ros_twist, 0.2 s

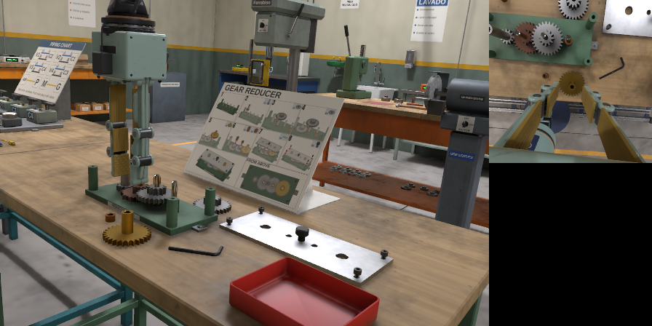R 498 -208 137, 1 0 -100, -6 -100 0, 54. Base. Camera 36 -883 356, 74 63 -24, 66 -75 7

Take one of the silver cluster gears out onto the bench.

twist: {linear: {x: 0.137, y: 0.083, z: -0.004}, angular: {x: 0.01, y: 0.01, z: -0.80}}
gripper: {position: 0.054}
cmd_vel: {linear: {x: 0.000, y: 0.000}, angular: {z: 0.00}}
